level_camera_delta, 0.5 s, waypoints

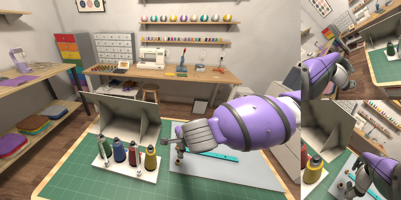R 113 424 306, 0 100 0, 10 0 99, 24, tips 16 18 106, 17 72 108, 6 43 75, -10 40 66. L -475 243 141, 0 100 0, 19 0 -98, 24, tips 15 -28 124, 24 -66 125, 6 -67 126, -10 -40 66. Base. Camera 560, 0 54 84, 100 0 0

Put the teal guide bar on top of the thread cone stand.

R600560530500501500491t500505499i500496498m500500500r500500499 L500500500500500500501t500500500i500500500m500500500r500500500 B500500500
